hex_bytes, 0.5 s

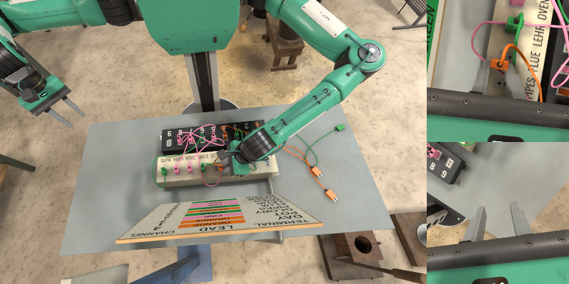R -474 493 340, 20 97 -16, -65 1 -76, 38. L -9 696 232, -51 86 -5, -9 1 100, 24. Camera 818, -6 90 44, 100 7 0

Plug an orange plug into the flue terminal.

8027FF800800800800A818B18B2864800800800FFF
